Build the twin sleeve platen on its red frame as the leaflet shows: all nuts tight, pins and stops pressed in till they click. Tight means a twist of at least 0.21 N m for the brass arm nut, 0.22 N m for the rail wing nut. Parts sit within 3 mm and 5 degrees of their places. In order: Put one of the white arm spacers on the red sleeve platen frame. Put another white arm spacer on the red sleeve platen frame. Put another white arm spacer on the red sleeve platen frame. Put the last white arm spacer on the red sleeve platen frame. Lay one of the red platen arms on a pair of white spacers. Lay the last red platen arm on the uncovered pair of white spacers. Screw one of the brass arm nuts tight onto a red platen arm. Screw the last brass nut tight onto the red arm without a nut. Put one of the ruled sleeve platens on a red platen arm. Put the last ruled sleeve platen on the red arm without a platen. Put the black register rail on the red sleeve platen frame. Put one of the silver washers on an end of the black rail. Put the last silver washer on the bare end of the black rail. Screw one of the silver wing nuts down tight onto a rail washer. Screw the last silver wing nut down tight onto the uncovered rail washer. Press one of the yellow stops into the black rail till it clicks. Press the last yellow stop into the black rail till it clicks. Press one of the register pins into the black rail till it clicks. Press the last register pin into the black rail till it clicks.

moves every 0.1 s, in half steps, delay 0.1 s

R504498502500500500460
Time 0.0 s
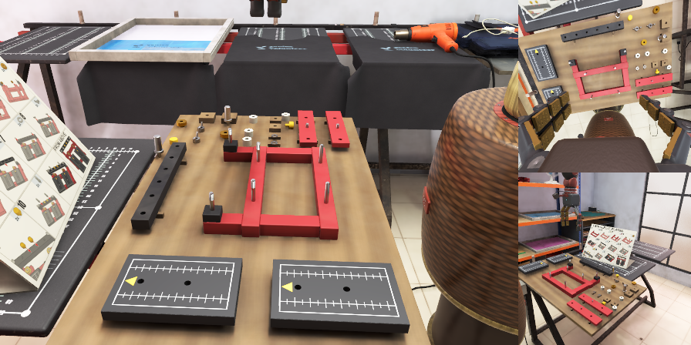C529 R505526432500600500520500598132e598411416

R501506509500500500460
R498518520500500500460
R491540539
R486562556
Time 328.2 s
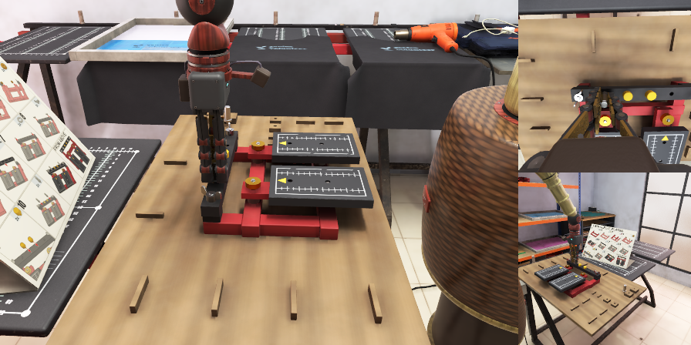C529 R480587410499600500503500600014e550440412

hold
hold
R504504500
R504500500
R504494500
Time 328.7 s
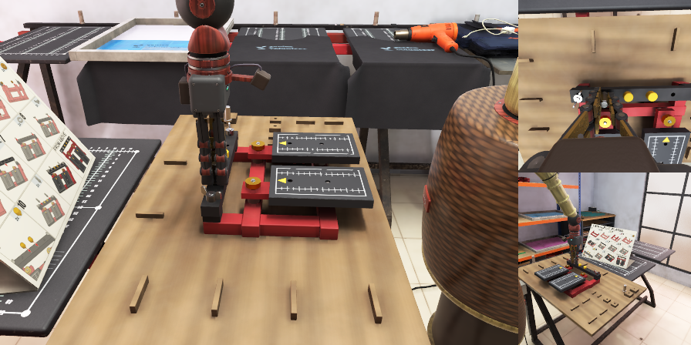C529 R480588410500600500503500600014e550441412

R504490500
hold
hold
R504492500
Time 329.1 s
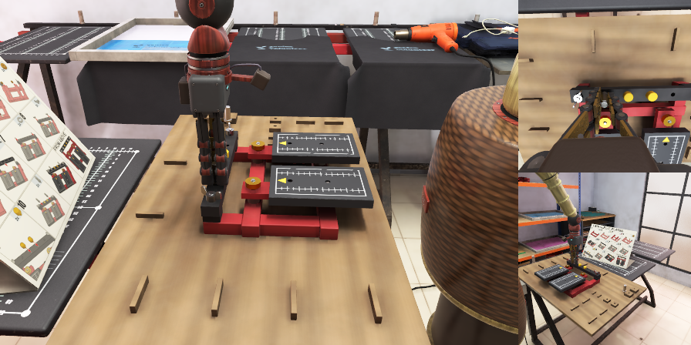C529 R480588410500600500503500600014e550440411

R504494500500500500511
R504496500
hold
hold
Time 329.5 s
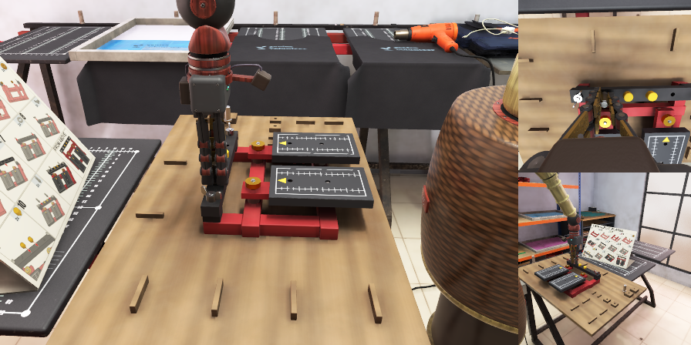C529 R480588410499600500503500600014e550440411

hold
hold
hold
hold
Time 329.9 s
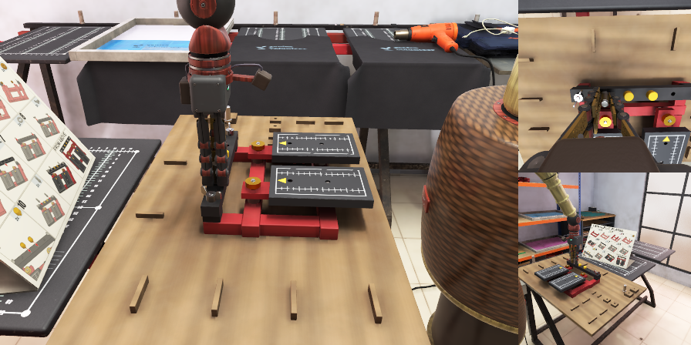C529 R480588410499600500503500600025e550440411

hold
hold
hold
hold
R502496503
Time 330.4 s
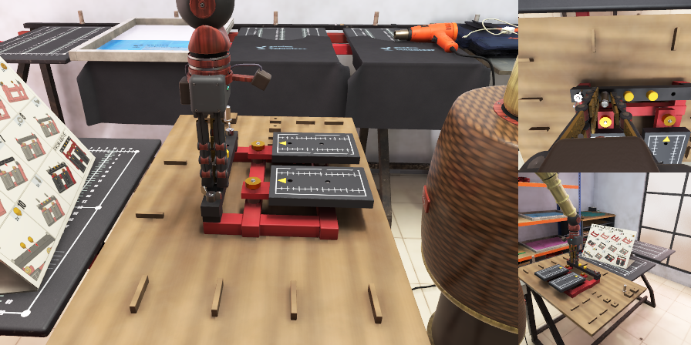C529 R480588410500600500503500600025e550441411

hold
hold
hold
R503482501
R503460501
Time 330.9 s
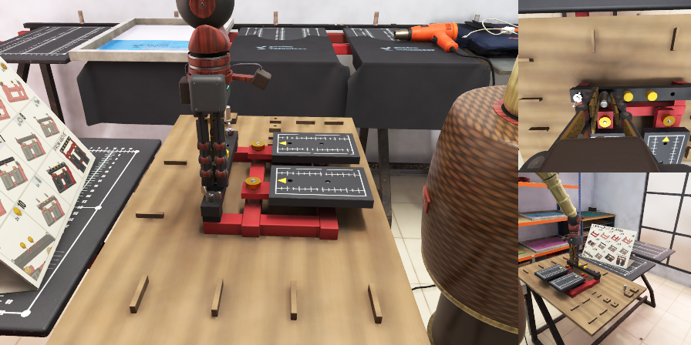C529 R480588410500600500503500600025e550440412

R503432501
R503416508500500500506
R500422538
R498444572
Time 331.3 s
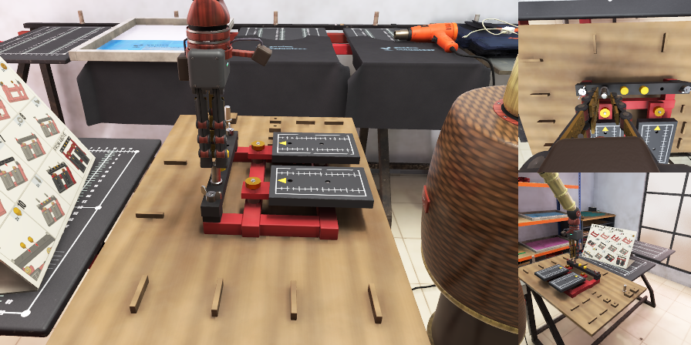C529 R480574411499600500503500600025e558432413

R498470598499500498500
R498486608
R500496612
R500496609
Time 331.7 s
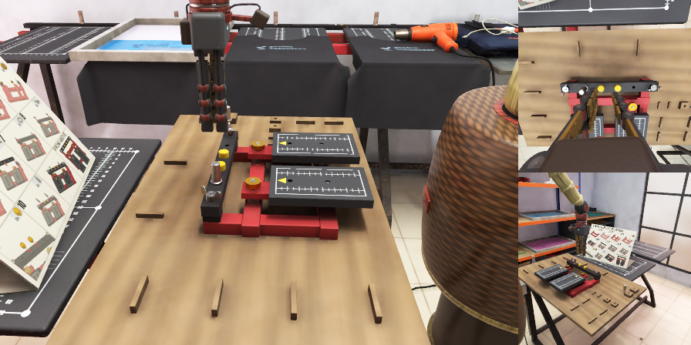C529 R479569431500600499503501600031e559432423

R500496609
R500498609
R500498612
R500498612
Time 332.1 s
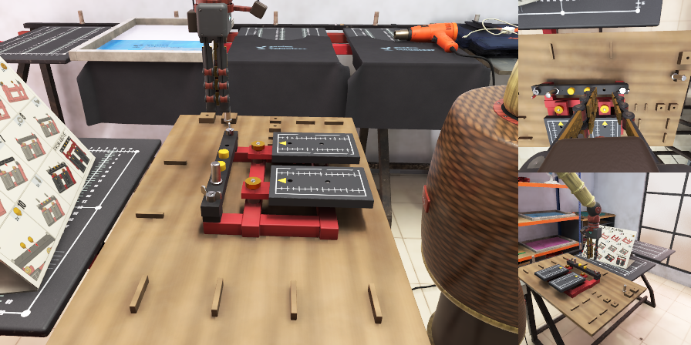C529 R479569454500600499503501600031e557435433

R499498610
R500498609
R500496609
R498496608
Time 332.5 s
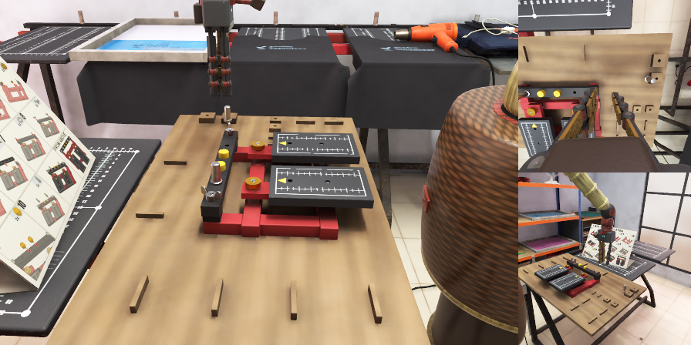C529 R478569477500600499503501600031e555439444

R499502607
R498508605
R500526597
R499546581
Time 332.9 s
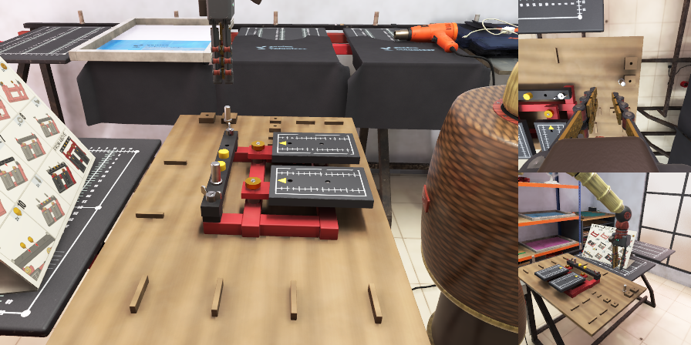C529 R477570500500600499503501600031e552446456

R502562548
R502564518
R502552499
R501532494
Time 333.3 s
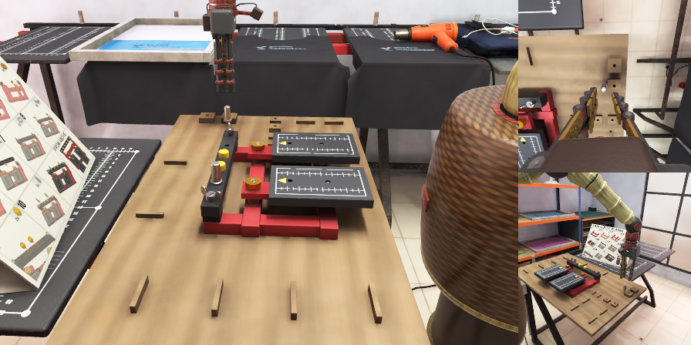C529 R477584510500600499503501600031e548455462

R501514497
hold
hold
hold
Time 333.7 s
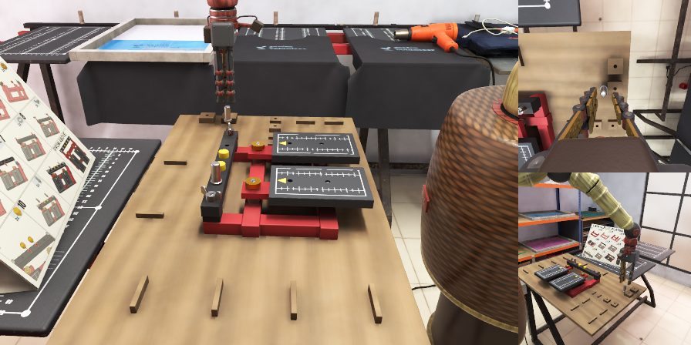C529 R477587509500600500503500600031e548456462

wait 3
R501496494
R500496493
hold
hold
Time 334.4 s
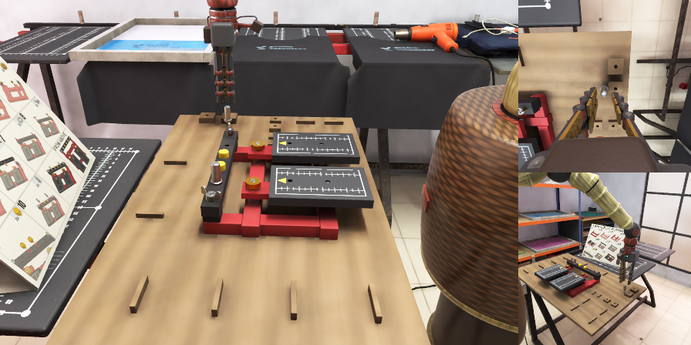C529 R477587509500600500503500600031e548456462

hold
R503504498
R502516496
R502528496
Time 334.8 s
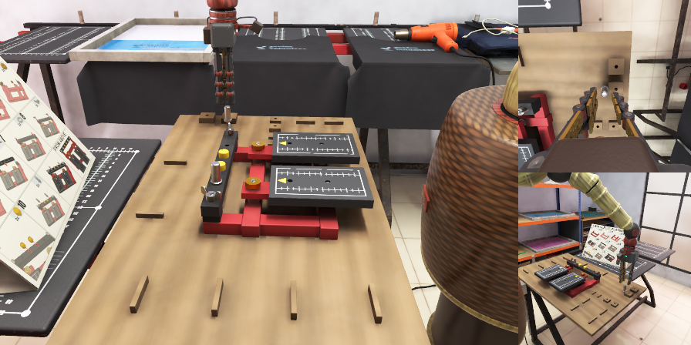C529 R477589509500600500503500600031e547457462

R501534497
R502536499
R502532499500500500476
R503526498
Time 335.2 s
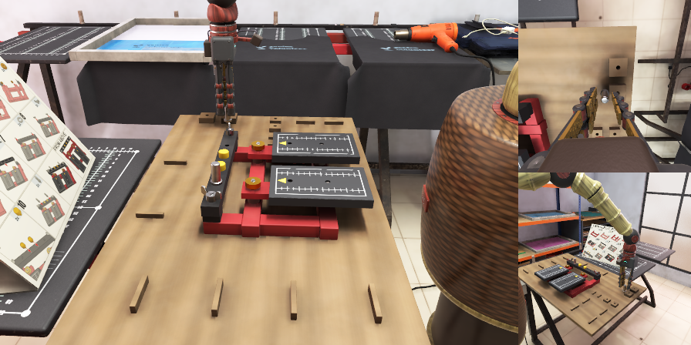C529 R477597509500600499503501600031e545462464

R502516496
R502506496
hold
hold
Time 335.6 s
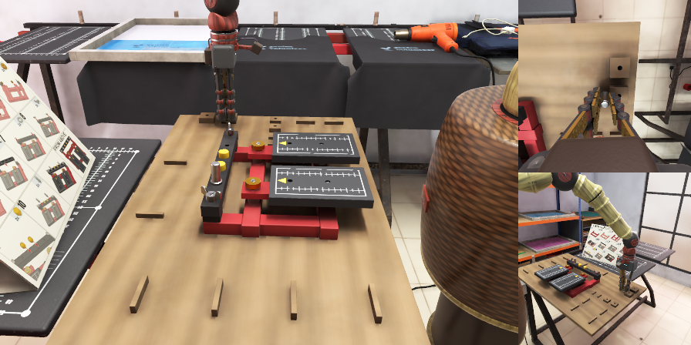C529 R477600509500600500503500600015e544463464

hold
hold
hold
hold
R502478499
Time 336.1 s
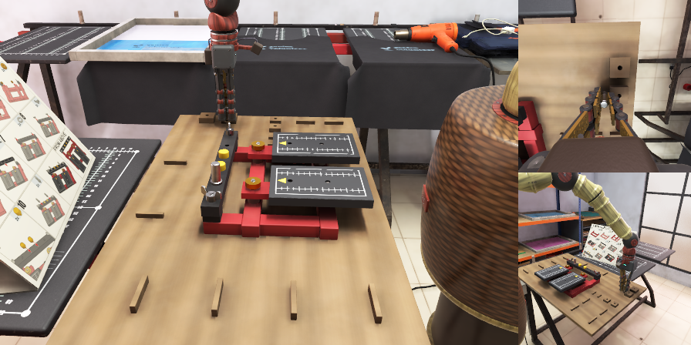C529 R477600509500600500503500600014e544463464

R502456499
R502424499
R501402494
R502392480
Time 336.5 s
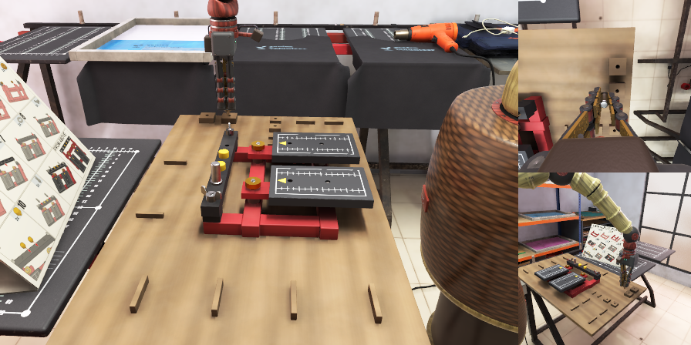C529 R477587508500600500503500600014e548455461

R505398459
R506426427
R506454401
R510480385
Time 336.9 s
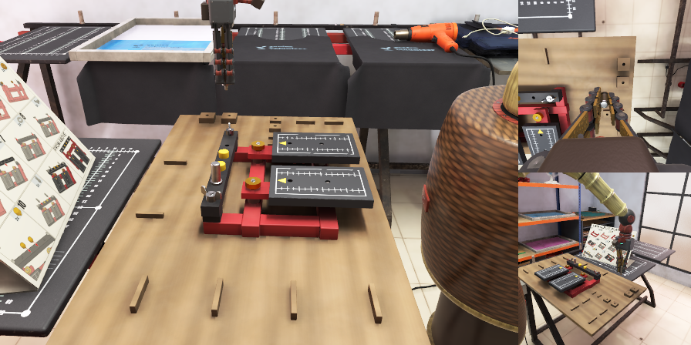C529 R478571495500600500503500600014e554443452

R510490382500500500500
R510494382
R510496382
R510498385
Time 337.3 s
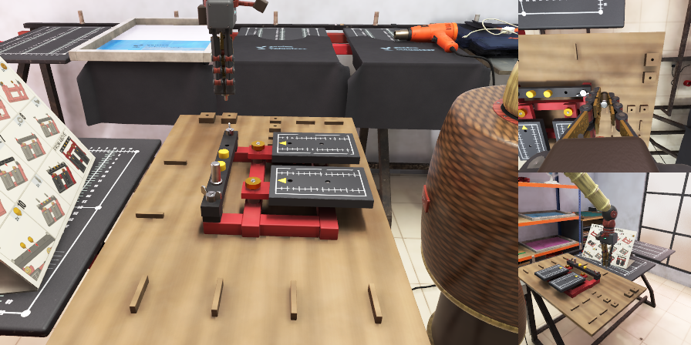C529 R480570470500600501503499600014e557436439

R510504389
R510512404
R507520422
R506528454
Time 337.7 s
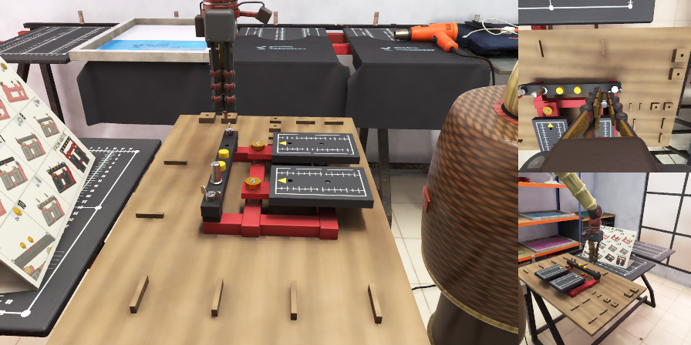C529 R482574450500600501503499600014e557435430

R502528480
R502516496
R503504501
hold
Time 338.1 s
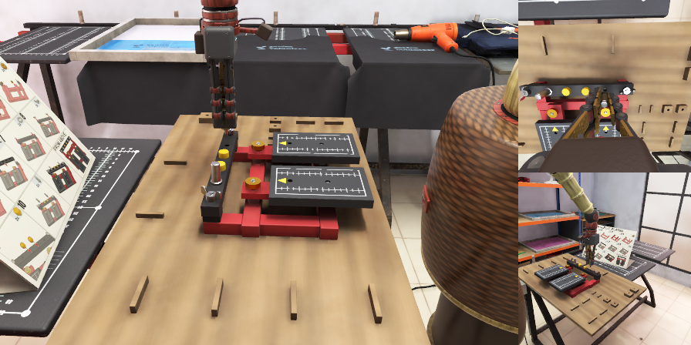C529 R481578447500600500503500600014e556436429

hold
hold
hold
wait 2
R503496505
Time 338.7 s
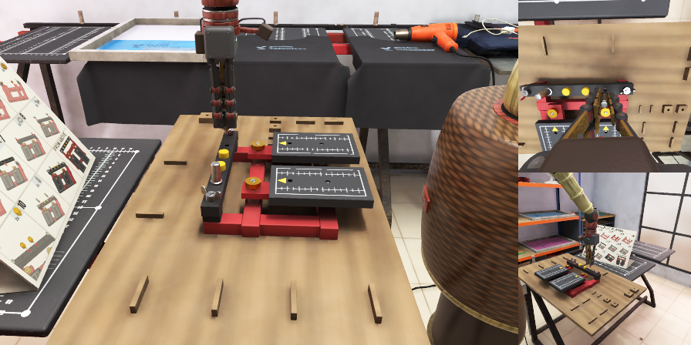C529 R481578447500600500503500600014e556436429

hold
hold
hold
R503508501
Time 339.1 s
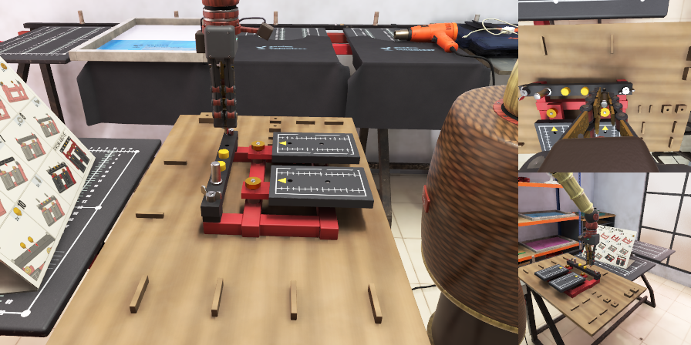C529 R482578448500600500503500600014e556436429

R503518501
R503522501
R501518502
R503514501
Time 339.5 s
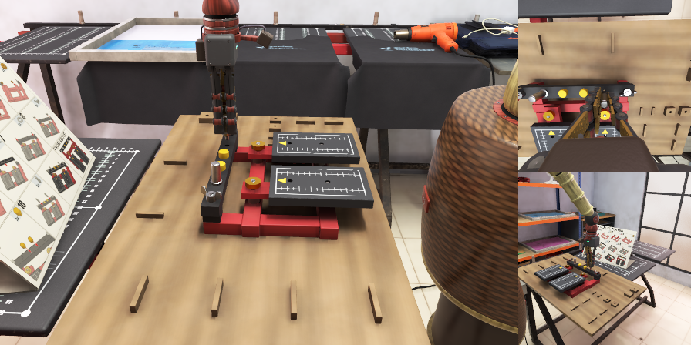C529 R482582448500600500503500600014e553439430

R503510501
R503508501
R503508501
hold
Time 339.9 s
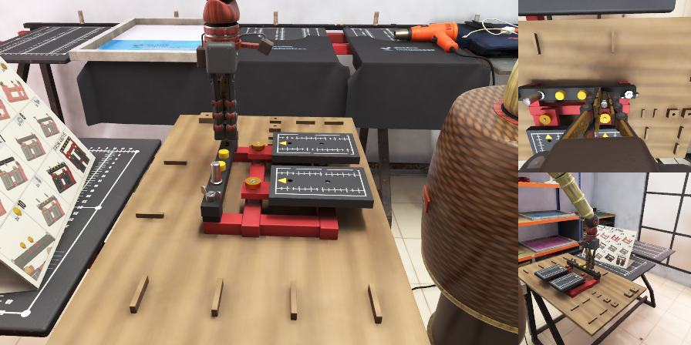C529 R482585447500600500503500600014e552440430

hold
hold
R503506501
R503512501
R503516501
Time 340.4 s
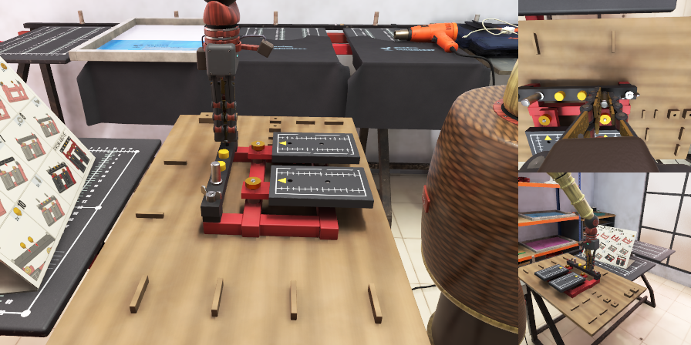C529 R482586447500600500503500600014e551441430

R503516501
R504518502
R504520502
hold
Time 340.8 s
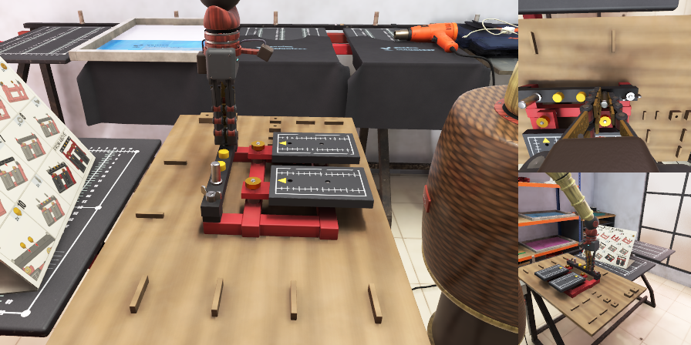C529 R482588447500600500503500600014e550442431

hold
R503506501
R503502501
R503496501
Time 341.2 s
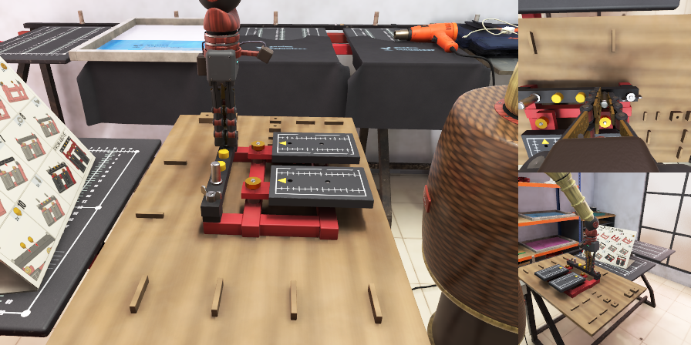C529 R482588447500600500503500600014e550442431

R503492501
hold
hold
R504494502
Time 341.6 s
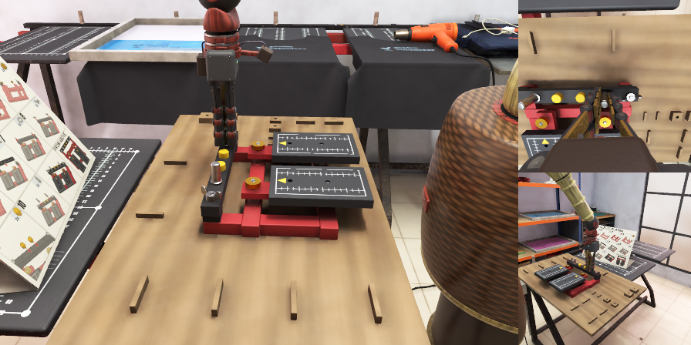C529 R482588448500600500503500600014e551442430

R504496502500500500511
hold
hold
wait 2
R503498501
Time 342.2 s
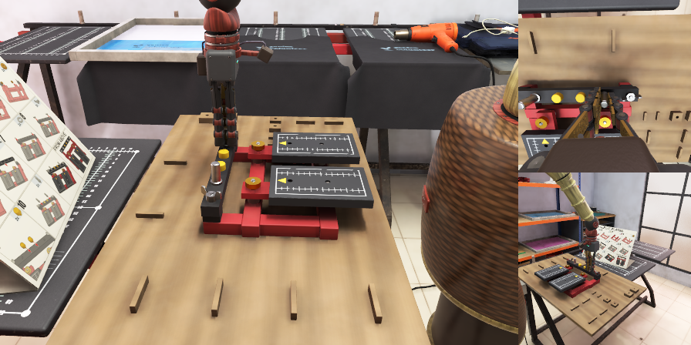C529 R482588448500600500503500600020e551442431

hold
hold
hold
hold
R503482501
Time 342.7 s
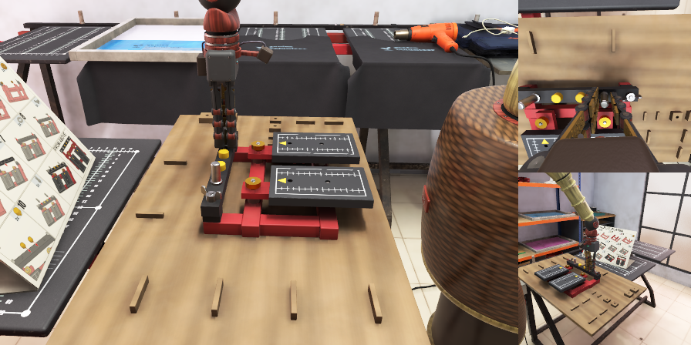C529 R482588448500600500503500600025e551442430

R503462501
R501436502
R501418502500500500540
R502404503500500500540
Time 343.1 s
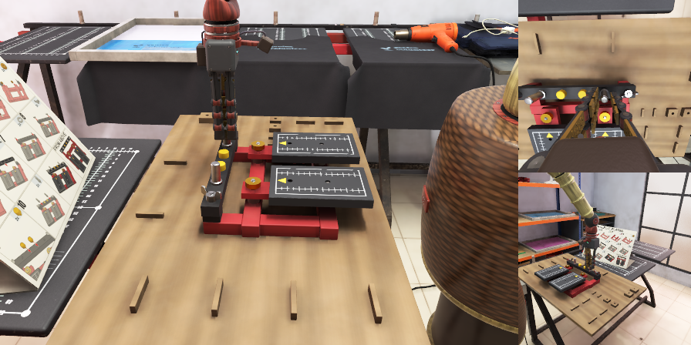C529 R482579448500600500503500600025e556436429

R507398503500500500540
R514396508500500500540
R527400513499500498540
R546412523499500498540
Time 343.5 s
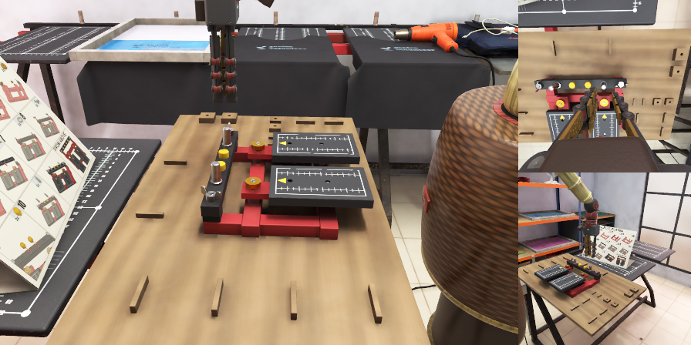C529 R484559448499600501503499600038e568426427

R564430533499500498540
R578454541499500498539
R584474544
R578490541
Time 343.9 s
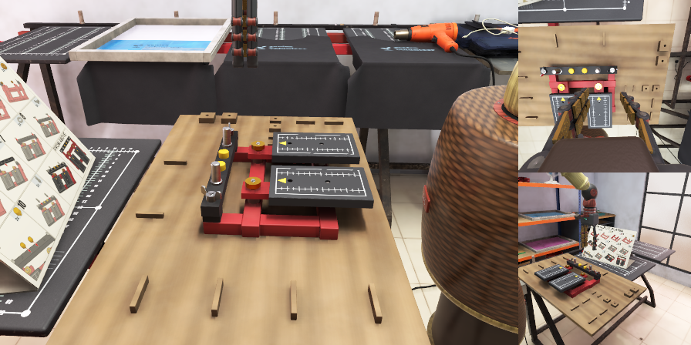C529 R497546455499600500503500600074e582419427

R564496533
R547498522
R533498515
R517498508
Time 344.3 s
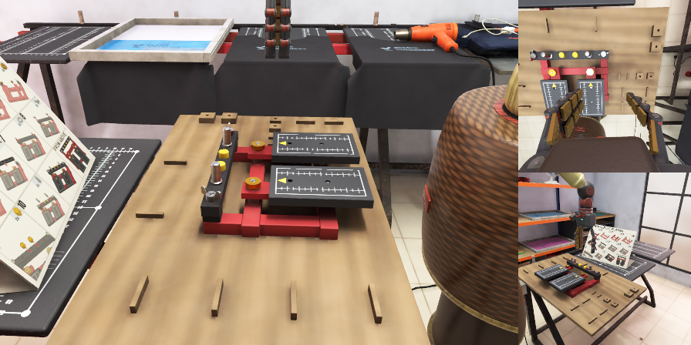C529 R509546461499600499503501600090e588417427

hold
R503498501
hold
hold
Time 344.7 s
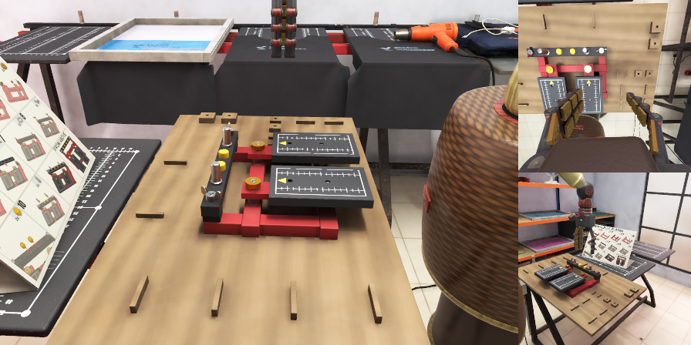C529 R510546462500600500503500600090e588417427

hold
hold
hold
hold
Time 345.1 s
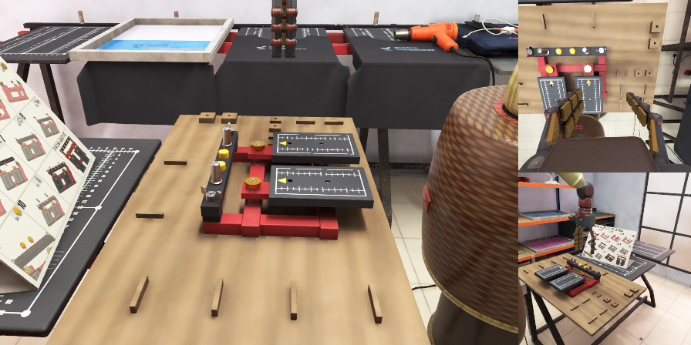C529 R510546462500600500503500600090e588417427

hold
hold
hold
hold
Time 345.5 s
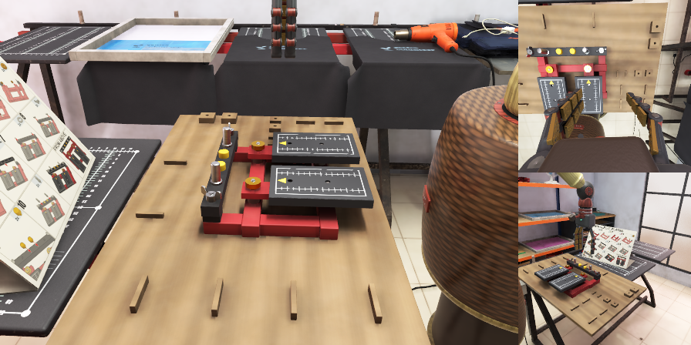C529 R510546462500600500503500600090e588417427

done
